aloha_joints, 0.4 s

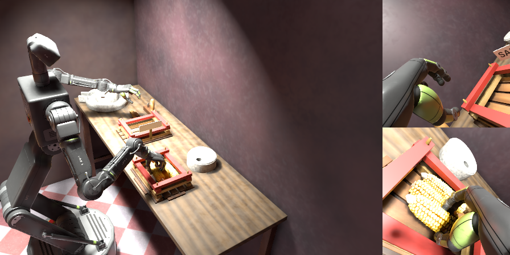R joints 0 40 -10 119 19 -75 24, 428 -314 74, 1 -13 -99, 100 0 1, 39, tips 15 19 124, 24 73 125, 7 72 125, -11 43 56, -22 42 51. L joints 43 63 -60 91 -12 13 72, 581 258 190, 58 -35 -73, -52 53 -67, 52, tips 15 -13 124, 24 -80 125, 6 -80 125, -10 -40 66, -22 -39 60. Torso joints 447. Base. Camera -174 -1480 1175, 48 69 -53, 84 -55 5
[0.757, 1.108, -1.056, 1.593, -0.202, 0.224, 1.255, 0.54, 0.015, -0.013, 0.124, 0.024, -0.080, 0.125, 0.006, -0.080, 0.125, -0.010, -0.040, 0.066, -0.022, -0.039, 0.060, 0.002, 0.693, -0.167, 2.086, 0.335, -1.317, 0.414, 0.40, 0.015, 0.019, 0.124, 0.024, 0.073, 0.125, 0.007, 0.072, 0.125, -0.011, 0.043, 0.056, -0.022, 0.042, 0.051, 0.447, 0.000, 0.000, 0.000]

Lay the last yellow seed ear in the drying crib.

[0.757, 1.107, -1.055, 1.593, -0.202, 0.224, 1.254, 0.54, 0.015, -0.013, 0.124, 0.024, -0.080, 0.125, 0.006, -0.080, 0.125, -0.010, -0.040, 0.066, -0.022, -0.039, 0.060, 0.002, 0.693, -0.166, 2.088, 0.335, -1.318, 0.414, 0.45, 0.015, 0.016, 0.124, 0.024, 0.076, 0.125, 0.007, 0.076, 0.126, -0.011, 0.043, 0.055, -0.021, 0.041, 0.051, 0.447, 0.000, 0.000, 0.000]
